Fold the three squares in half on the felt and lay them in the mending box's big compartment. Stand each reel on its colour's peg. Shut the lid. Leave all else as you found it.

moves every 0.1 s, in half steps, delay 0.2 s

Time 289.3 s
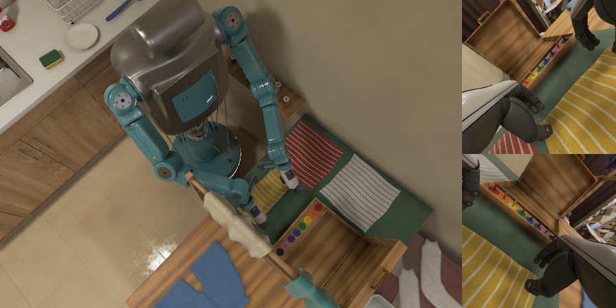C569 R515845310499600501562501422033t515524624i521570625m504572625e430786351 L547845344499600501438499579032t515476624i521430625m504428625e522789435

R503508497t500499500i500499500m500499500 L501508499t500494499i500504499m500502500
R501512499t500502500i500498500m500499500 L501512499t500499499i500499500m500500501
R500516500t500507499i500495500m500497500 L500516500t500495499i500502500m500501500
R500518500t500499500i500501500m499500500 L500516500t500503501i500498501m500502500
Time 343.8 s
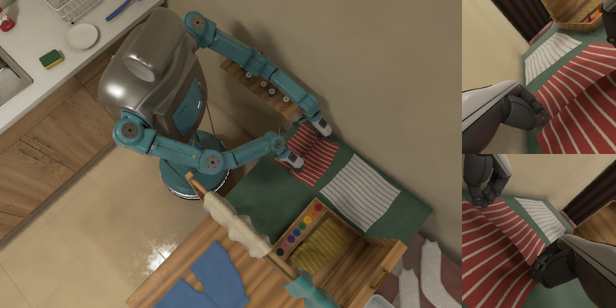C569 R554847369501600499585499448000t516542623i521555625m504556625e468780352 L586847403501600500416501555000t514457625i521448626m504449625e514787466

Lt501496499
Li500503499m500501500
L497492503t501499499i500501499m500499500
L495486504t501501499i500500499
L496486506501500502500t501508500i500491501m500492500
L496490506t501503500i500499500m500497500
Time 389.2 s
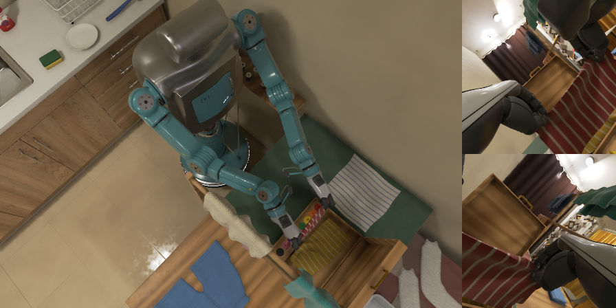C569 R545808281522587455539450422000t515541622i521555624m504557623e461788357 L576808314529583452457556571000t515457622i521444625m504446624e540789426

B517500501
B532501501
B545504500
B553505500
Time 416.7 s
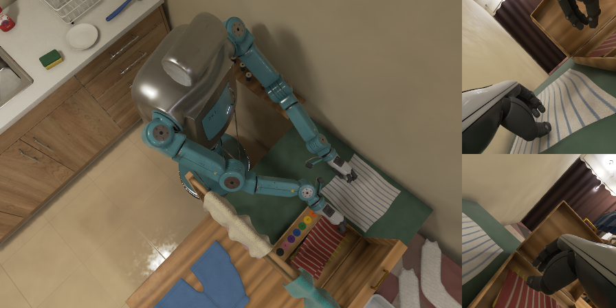C569 R591831302530591472566459437020t515529624i521564625m504564625e489781339 L610848354536590475427544552020t515471624i521436625m504435625e537794436

L501504502
L501504502
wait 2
Lt500501501 B497499502
B486495507
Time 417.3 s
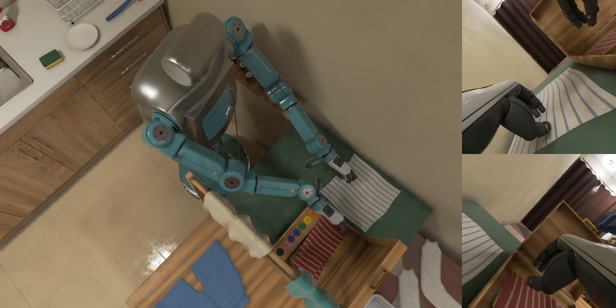C569 R591831302530591472566459437020t515529624i521564625m504564625e489781339 L610849354536590475427544552019t515470624i521436625m504435625e536793436

Lt499502501 B470490514
Lt498505501 B458485519
Lt498507501 B452483522
Lt499506501 B452483522
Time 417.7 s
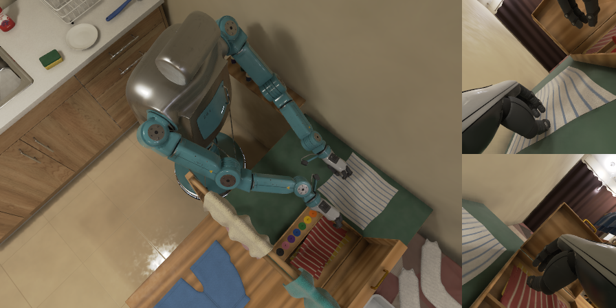C569 R584831309531591473569459440020t515529624i521564625m504564625e481781343 L601849362537590476425544549017t516468624i521436625m504435625e524793441

Lt499505501 B459485520
B471490514
Lt500505501 B486495507
hold
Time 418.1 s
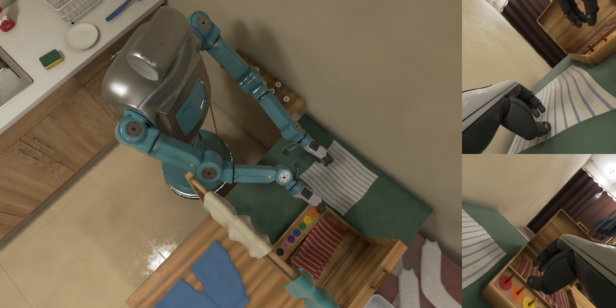C569 R570830321533591475572459444020t515529624i521564625m504564625e466781349 L584849375538590479422544545020t515471625i521436625m504435625e504793449

hold
hold
L501506502500500500500
Lt500502500
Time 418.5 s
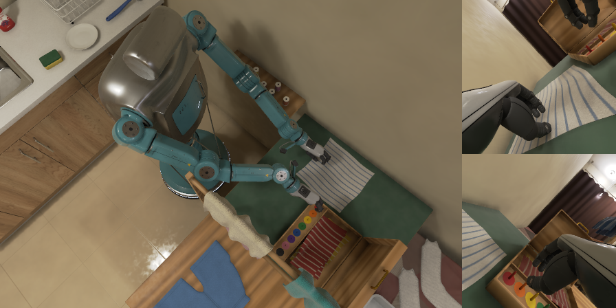C569 R571831321532591475572459444020t515529624i521564625m504564625e466781349 L584849375538590478422544544021t515472625i521436625m504435625e503793450

hold
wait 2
L494500507501500502500t501502501
L486500513502502505500
L481502515502502505500t501501501
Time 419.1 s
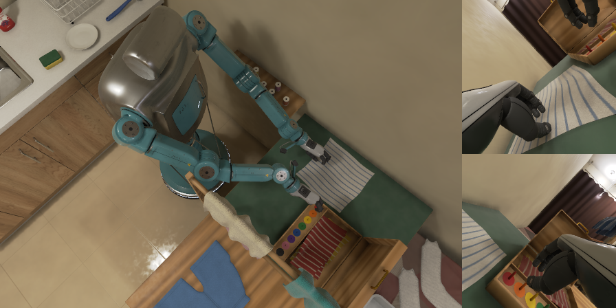C569 R571831321532591475572459444020t515529624i521564625m504564625e466781349 L584849375538590478422544544021t515471624i521436625m504435625e503794451

L479502516504502505500
L480502513504502505500
L482502514503502507500t499502500
L481502515503502507500
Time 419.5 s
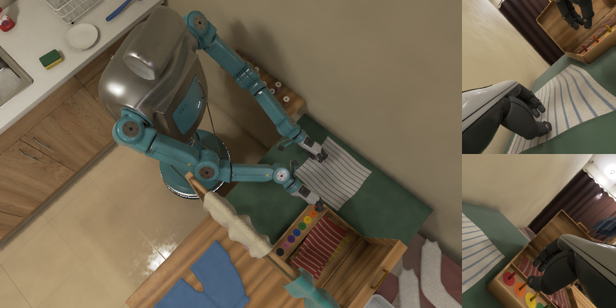C569 R571831321532591475572459444020t515529624i521564625m504564625e466781349 L579849379534592480421539547020t516470625i521436625m504435625e503797458

L479502516504502505500
L481502515504502505500
L482502514503502507500t499503500
L482502514503502507500
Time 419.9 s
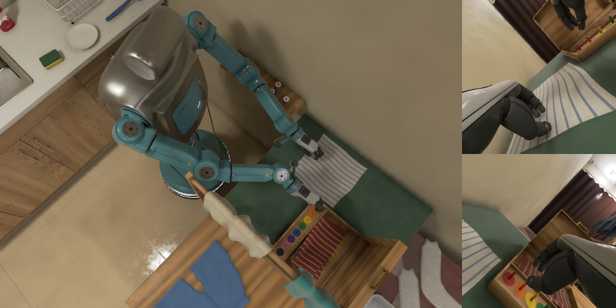C569 R571831321532591475572459444020t515529624i521564625m504564625e466781349 L575849382530594483420534549020t515470624i521436625m504435625e503799463

L480502513502502505500
L481502515502502505500
L482502514504502505500
L489502509503502503500
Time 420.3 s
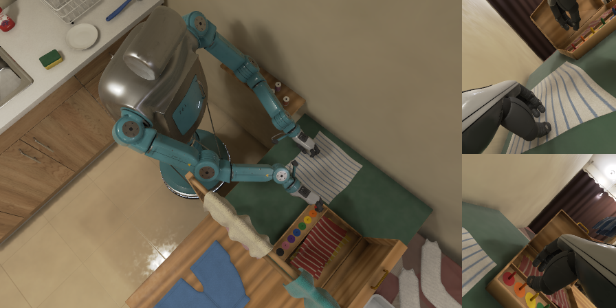C569 R571831321532591475572459444020t515529624i521564625m504564625e466781349 L571849385526595484419530550020t515471624i521436625m504435625e503800468

Lt500502501
hold
hold
L486502508502502504500
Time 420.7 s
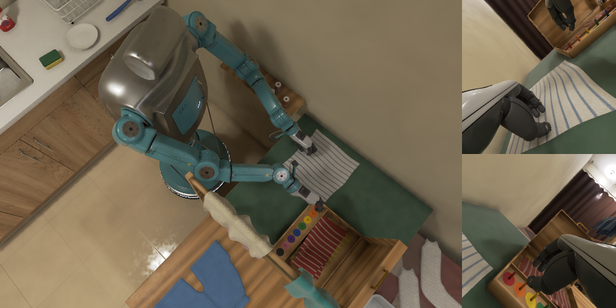C569 R571831321532591475572459444020t515529624i521564625m504564625e466781349 L569849387524596485419528552020t515471624i521436625m504435625e503800470

L472504517502502505500
L466504522502502505500
L468504521504502505500
L473504519505502506500e501500526
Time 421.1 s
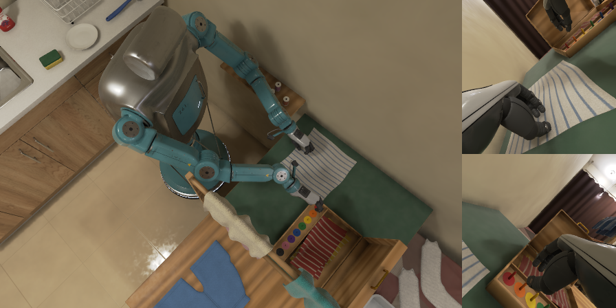C569 R571831321532591475572459444020t515529624i521564625m504564625e466781349 L564849390520597487419524553019t515470624i521436625m504435625e502802474

L474504516503504507500
L477504517503504507500
L478504514505502506500
L482504513505502506500t500504500
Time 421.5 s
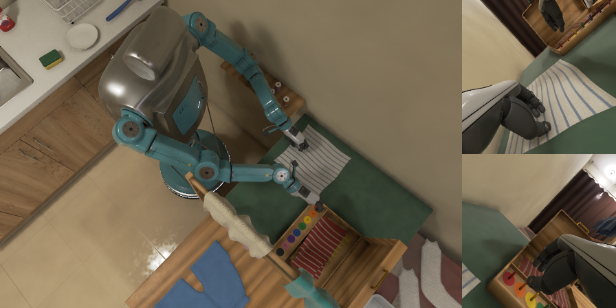C569 R571831321532591475572459444020t515529624i521564625m504564625e466781349 L559850393516598489419520556019t515470624i521436625m504435625e502802479

L484504509504502505500
L488504508504502505500
L490502507503502507500t500504501
L495502504503504507500
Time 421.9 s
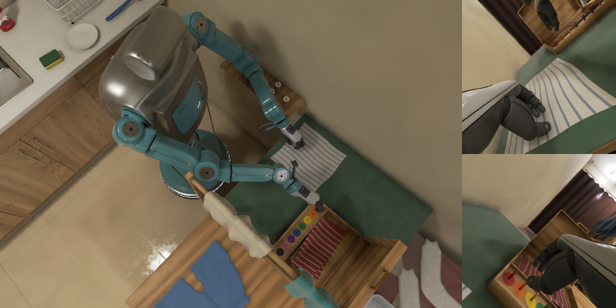C569 R571831321532591475572459444020t515529624i521564625m504564625e466781349 L555850396512599492419514557020t515470624i521436625m504435625e502802481

L498502501504504505500t500504501
L498502501t500504501
hold
hold
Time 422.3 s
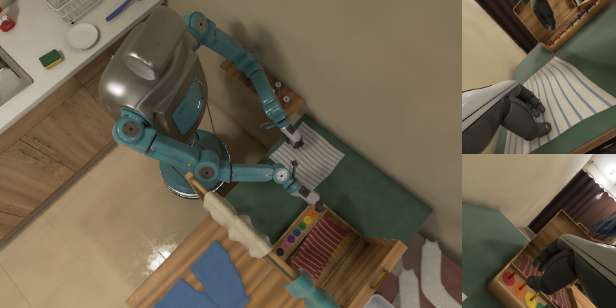C569 R571831321532591475572459444020t515529624i521564625m504564625e466781349 L554850396509599494420511559021t515471624i521436625m504435625e503801481

Lt500503501
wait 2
L495502502t500502500
L488502508
L486502508
Re501494493 L489502505
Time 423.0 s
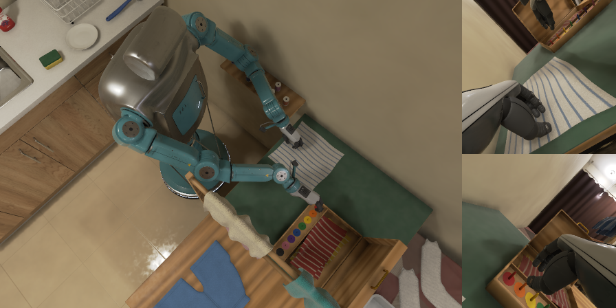C569 R571831321532591475572459444020t515529624i521564625m504564625e466781349 L553850397509599494420510559020t515471624i521436625m504435625e502801483

L493502503
R498500501t500499500i500501500m500501500 L496500502
R496502506501500502500 L498496501501500502500t500502501
R493500508502500504500t500498500i500502500m500502500 L502490499t500501501
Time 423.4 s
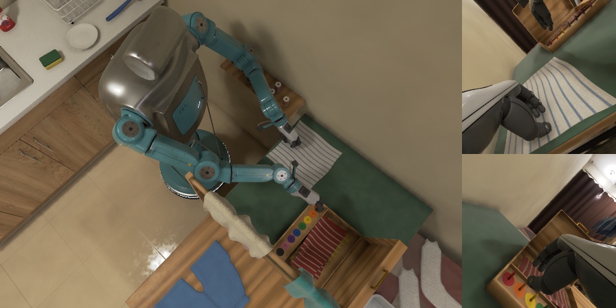C569 R571831321532591475572459444020t515529624i521564625m504564625e466781347 L552850398509599494420510559021t515472624i521436625m504435625e501802484

R489500509504500505500 L505484496501500502500t500499500
R485500515504498505500t500497500i500503500m500503500 L507480492t500500499i500497500m500498500
R479502522506498508500 L513480490501498502500
R474504529508496512500t500497500i500503500m500503500 L522482490502498504500m500497500
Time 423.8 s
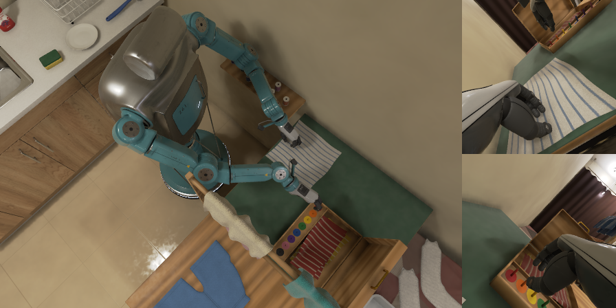C569 R568831325529593478574463444026t515527624i521567625m504567625e463783345 L552846397507600495420509559023t515472624i521434625m504435625e503801483

R468506536510494513500t500497500i500503500m500503500e478518479 L533484485502498504500t500503500i500497500m500497500
R461510544510494513500t500497500i500503500m500503500 L544484480502498504500t500503500m500497500
R456512548508496514500t500497500i500503500m500503500 L551486482503498501500t500505500i500496500m500496500
R458514552508496514500t500497500i500503500m500503500 L552488483501498502500t500503500
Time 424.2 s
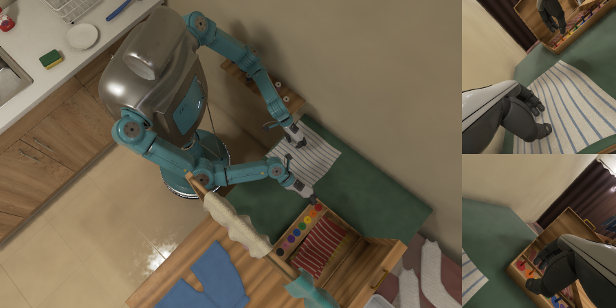C569 R560833333521597485579474444032t515523624i521571625m504571625e458788342 L560843394504600497419506558029t515475624i521431625m504431625e507797477

R463514549511496515500t500496500i500503500m500503500 L550490489501496502500t500505500i500495500m500495500
R470514546511496515500 L546494495501496502500t500503500i500497500m500497500
R478516543508496512500t500496500i500503500m500503500 L542498501503498501500t500505500i500496500m500496500
R485518544507496510500m500503500 L540500506t500503500
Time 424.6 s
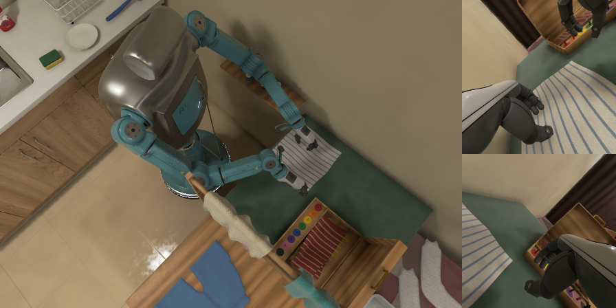C569 R552836344512599492582486445039t515520624i521574625m504574625e455793342 L570842391503600498417504556038t515480624i521426625m504426625e510792469

R494520544506498508500t500496500i500504500m500504500 L539502509501498502500t500505500i500496500m500496500
R500520548504498509500 L539506513t500503500i500498500m500498500
R506524552504498509500t501496500i500504500m500504500 L541508519501500502500t500504500i500496500m500496500
R511524554506498508500i500502500m500502500e527482530 L540510521501500502500
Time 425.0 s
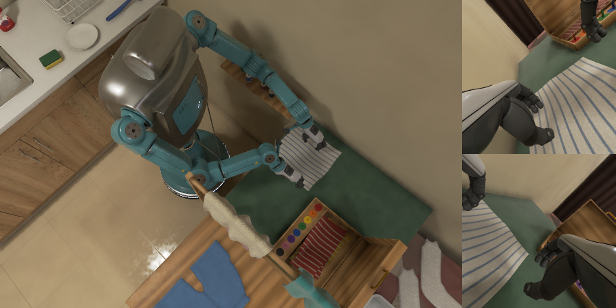C569 R550840353506600496584493446047t515516624i521578625m504578625e456794347 L578842393501600499417502556046t515484624i521423625m504423625e513788465

R517526554505498506500t500496500i500504500m500504500e535468528 L537512525501498502500t501504500i500496500m500496500
R519526548505498506500e536464532 L536514527503498501500i500497500m500497500
R512516532e522476525 L523510518
Re508492507 Lt500501500
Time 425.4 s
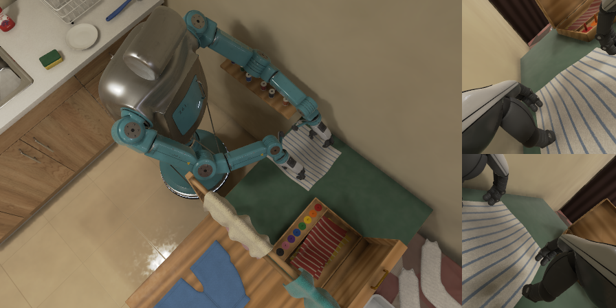C569 R554845364500600500585499447054t515512624i521582625m504582625e463788354 L586845398500600500417500555054t515488624i521419625m504419625e515784462

R500500500
hold
L501502502
R499508498 L500508500
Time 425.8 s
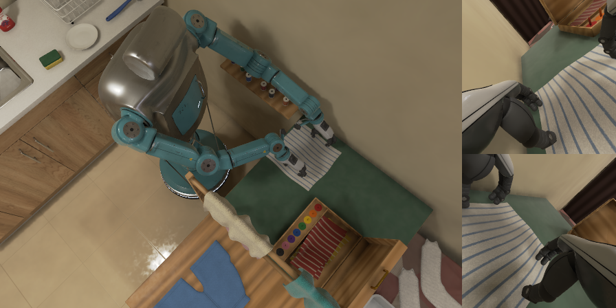C569 R554846366500600500585500448056t515511624i521582625m504582625e464787355 L587845399500600500417500555055t515488624i521418625m504418625e515784461

R499514498 L497514499
R497516499e504498498 L497516497
R497514499e505494496 L499516498
R499510498e504494498 L500512500
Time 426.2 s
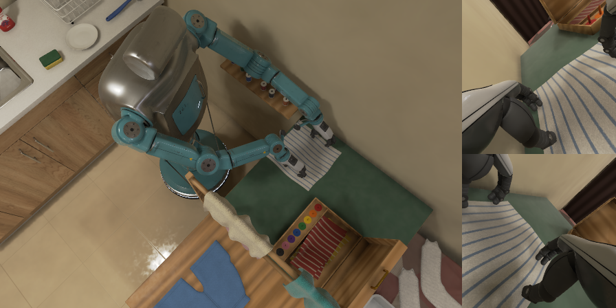C569 R554849366500600500585500448056t515511624i521582625m504582625e464787356 L587848399500600500417500555055t515488624i521418625m504418625e515784460

R502508499e504496500 L500508500
R501508502e504496500 L500508500
R500506500e504496498 L500508500
R499504498e504494498 L502504499
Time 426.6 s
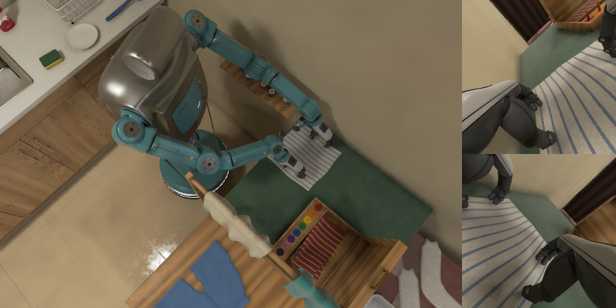C569 R554850366500600500585500448056t515511624i521582625m504582625e465786355 L587850399500600501417500555055t515488624i521418625m504418625e514784459

R499504498e504496498 L500504500
hold
hold
hold
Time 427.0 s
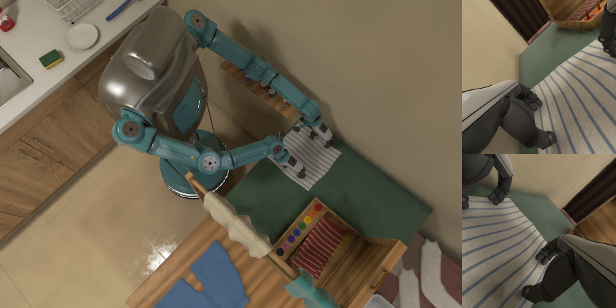C569 R554851365500600500585500448056t515511624i521582625m504583625e465785355 L587851399500600500417500555055t515488624i521418625m504418625e514784458

R498502501t500502500i500498500m500498500 Lt500497500i500502500m500501500
R496502502t500503500i500497500 L497502503t500493500i500504500m500502500
R496502502t500505500m500499500e504494494 Lt500499500i500501500m500500501
R496504502t501511500i500494500m500497500e505492491 L496502502t500495500i500504500m500502500
R496504502t501516498i500491499m500495499e504494494 L496502502t500499500i500502500m500502500
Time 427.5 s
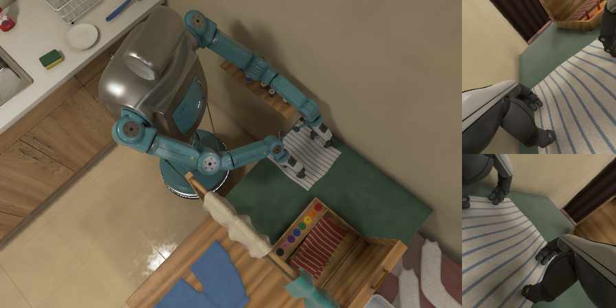C569 R553851366500600500585500448052t515514624i521580625m504582625e465784354 L586851399500600500417500555051t515485624i521420625m504418625e514785459

R496504502t501517498i500490499m500494500e502496495 L496504502i500501500m500501500
R498504501t501515498i500491499m500494500e502496495 L497502503t500494500i500504500m500503500
R496502502i499492499m500494500e502498495 L495502504t500498500m500505500
R495502502t499489502i500503501m500498501e502498495
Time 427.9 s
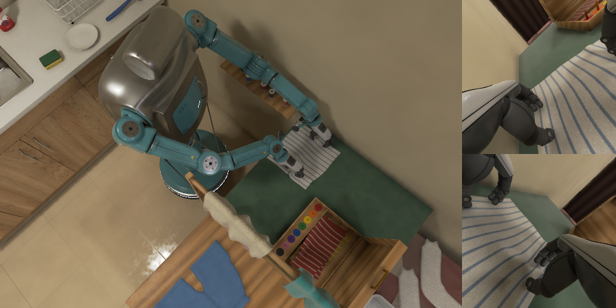C569 R553851366500600500585500448028t516530622i521571624m504576625e466783353 L586851399500600500417500555047t515482624i521422625m504419625e514786461

R495502502t499488502i500505501m500498501e502496495 L496502502t500499500i500503500m500505500
Rm500498501e502494495 L496504502m500505500
R497504503t500497500i500499500 L496504502i500501500m500501500
R495504504501500502500t500503500m500499500 L495502504t500492499i500506500m500502500
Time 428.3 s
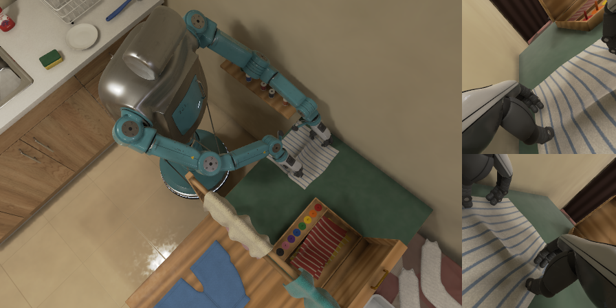C569 R552851366501600500585499448036t515522624i521573625m504574625e466782351 L585851400500600500417500555040t516480624i521426625m504424625e514786462

Rt501508499i500496499m500498499 Lt501486497i500510498m500504499
R496504502t501512498i500494499m500497499 Lt501485497i500511498m500505499
Rm500496499 Lt500489497i500509498m500506499
Rt500505499 L500502500t500497500i500503500m500503500
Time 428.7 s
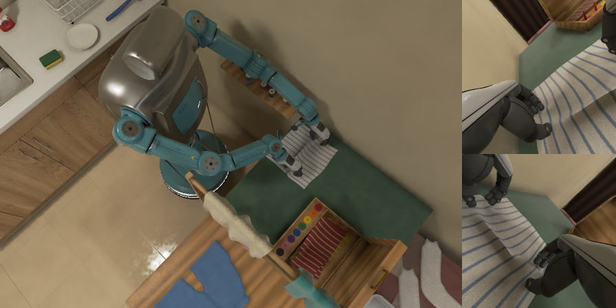C569 R552851367500600500585500448025t516531623i521568624m504573625e466782351 L584851400500600500417500555019t516466622i521435624m504429624e513787463

Rt500500501m500498500 Lt499502501
Rt499497501i500501500 Lt499504502i500499501
Rt499497501i500502501 Lt499504502i500499501m500501501
hold
Rt500497501
L500502500m500501500
Lt500501500
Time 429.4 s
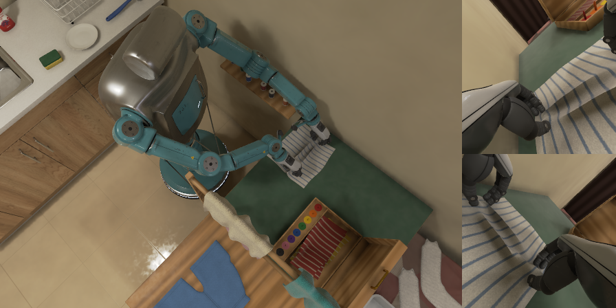C569 R552851367500600500585500448023t515531624i521567625m504570625e466782351 L584851400500600500417500555021t515470624i521436625m504432625e513787463

Lm500501500
Rt500496501m500499501 L498504501t500503500i500498500
R498504501m500497501 Lt500503501i500497501
Rt500501500i500499500m500501500 Lt500504501
Rt500506498i500496499m500499499 Li500497501
Lt500502500i500498500
Rt501510498i500494499m500497500 Lt500501500m500502500
Rt501510497i500493498m500496499 L498506501
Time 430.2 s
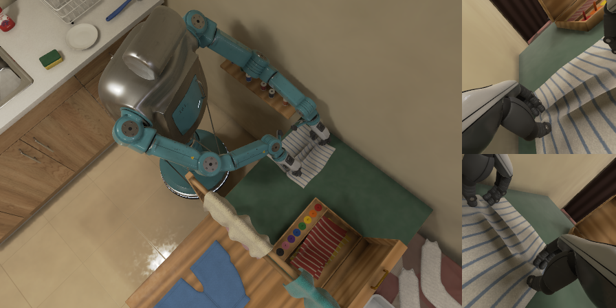C569 R551851367500600500585500448020t515532623i521565624m504570625e466782351 L584851400500600500417500555023t515472624i521435625m504432625e513787463

R498502501 Lt500498499i500499500m500499500
Rt500506498i500496499m500496499 Lt501493499i500503500m500501500
Lt501487497i500507499m500503499
Rt500502500 Lt501486496i500509498m500504499
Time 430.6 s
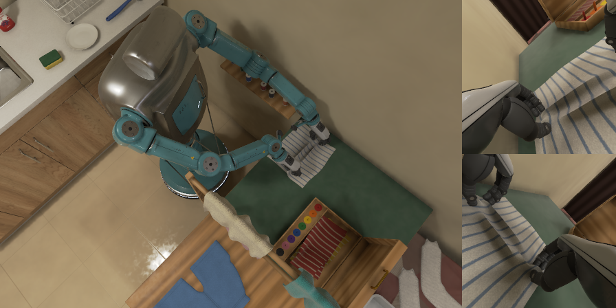C569 R551851367500600500585500448005t517542620i521558623m504567623e466782351 L584851400500600500417500555023t515471624i521434625m504433625e513787463

Rt500502500i500498500m500498501 Lt501489497i500508498m500504499
Rt500503500i500497500 L499504503i500506498
Rm500497500 Lm500502500
Rt500504499i500496499m500497499 Lt500496499i500504499m500502500
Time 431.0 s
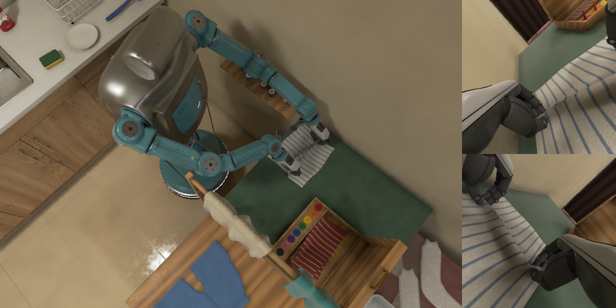C569 R551851367500600500585500448003t516544621i521558623m504565624e466782350 L584851400500600500417500555004t516458621i521441623m504437624e513787463

Ri499495498m500497499 Lt500496499i500504499m500502500
Rt500505498 Li500505499m500502500
Rm500498500 Lt500495499m500502500
Li499506499m500503500
Lt500494498
Li499507498m500503499
Ri500494498 Lt501493498
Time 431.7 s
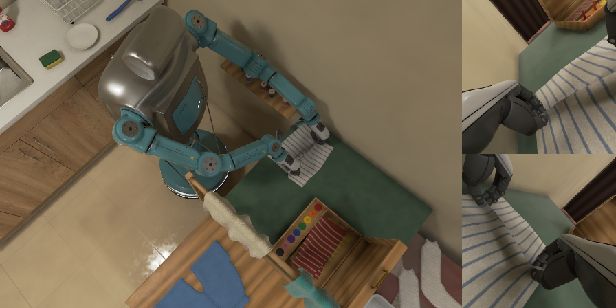C569 R551851367500600500585500448001t516544621i521558624m504562624e466782350 L584851401500600500417500555000t516457622i520442624m504441624e513787463

hold
Li500507498
Rt501506498 Lm500502500
Lt501493497
L498504501t500492497i500508497m500503499
Rm500498499
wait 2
Re495510502
Re489522509
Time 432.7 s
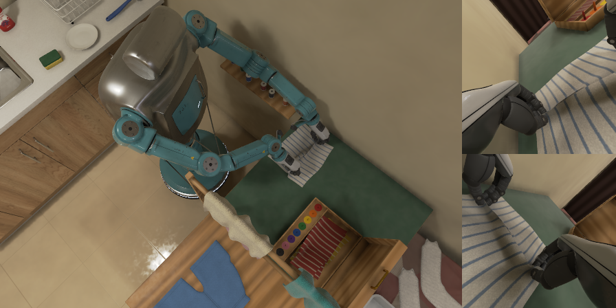C569 R551851367500600500585500448001t516544621i521558624m504562624e466782350 L584851401500600500417500555000t516457622i521443624m504442624e513787464

Re485528515
Re485528520
Re484528523
Re485526526
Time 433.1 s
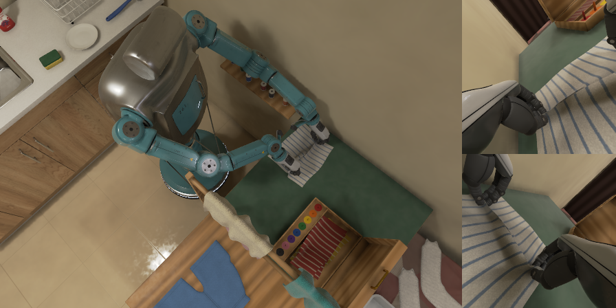C569 R551851367500600501585501448000t516544621i521558624m504561623e463787353 L584851401500600500417500555000t516457622i521443624m504442624e513787464

Re486524528
Re487522530
Re488520532
Re490516531
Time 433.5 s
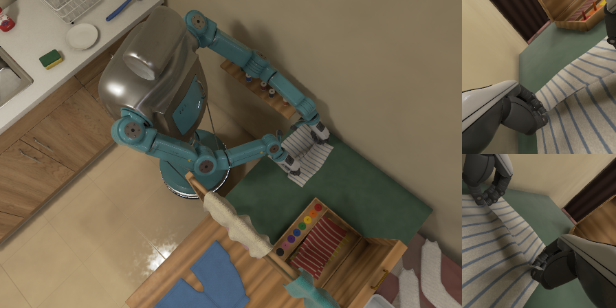C569 R551851367500600501585501448000t516544621i521558624m504561623e460793359 L584851401500600500417500555000t516457622i521443624m504442624e513787464

hold
hold
hold
R500492500 L500496500
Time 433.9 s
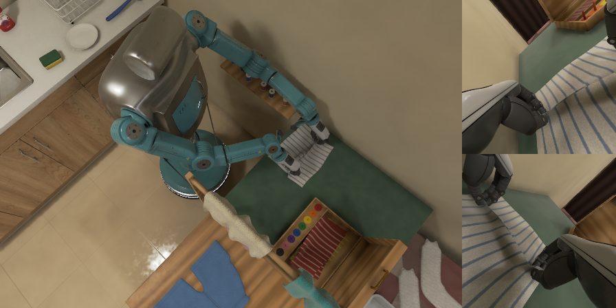C569 R551851367500600500585500448000t516544621i521558624m504561623e459795363 L584851401500600500417500555000t516457622i521443624m504442624e513788464

R500484500 L500486500
R504474498e504494485 L501476497
R504468498e506488475 L500468496
R502460495499502498500e505488472 L501460493497502499500
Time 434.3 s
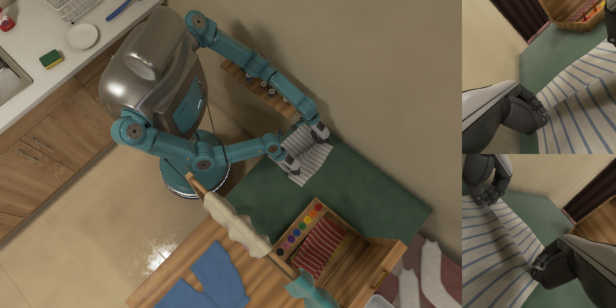C569 R551848367500600500585500448000t516544621i521558624m504561623e459794362 L584848401500600501417500555000t516457622i521443624m504442624e514787465

R500454491498504496500e504488470 L500452491497504497500
R500448485497504497500e504486465 L500448489497504497500
R499448483497504497500e506484464 L498448486498504496500e512484512
R501452482498504495500e504484465 L499452483498504495500
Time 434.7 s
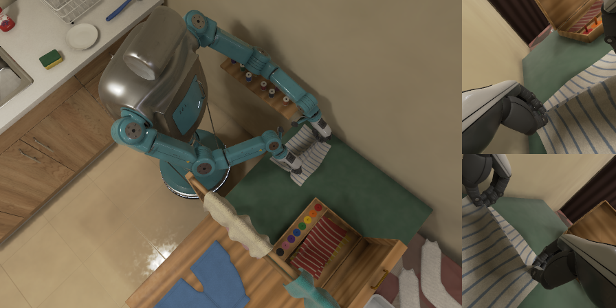C569 R551837364502600498584497446000t516544621i521558624m504561623e460792355 L584837398502600498418503557000t516457622i521443624m504442624e515786468

R500456480498502495500e499488470 L498456481495502494500
R498460477496502495500e497492475 L499458478495502494500
R500460476495502494500 L500460476496502495500
R502466475495502494500 L501466473496502495500
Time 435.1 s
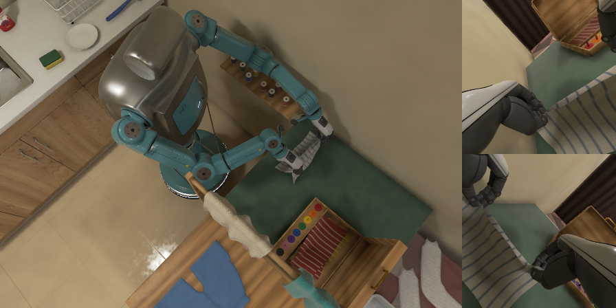C569 R551829361506600496583493444000t516544621i521558624m504561623e460789348 L584828395506600496419508558000t516457622i521443624m504442624e517783469

R503470472495502494500 L502470471495502494500
R505472467495502494500 L505472467494504492500
R508474464494504492500 L508476464494504492500
R511482462493504490500 L510482463493504490500
